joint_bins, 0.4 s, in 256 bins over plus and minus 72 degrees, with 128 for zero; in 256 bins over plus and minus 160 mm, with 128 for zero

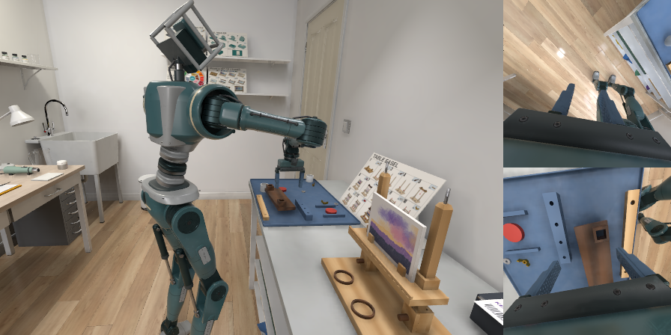R joints 77 51 -96 104 -102 76 172, 435 -229 123, -1 1 -100, -89 46 1, 104. L joints 103 82 -94 128 98 -97 46, 330 334 297, -1 0 -100, 0 -100 0, 46. Torso joints 482. Base. Camera -411 -938 514, 63 73 -28, 76 -65 3

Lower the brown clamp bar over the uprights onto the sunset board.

99 114 162 121 109 145 128 241 128 128 128 128 128 128 128 106 127 128 128 128
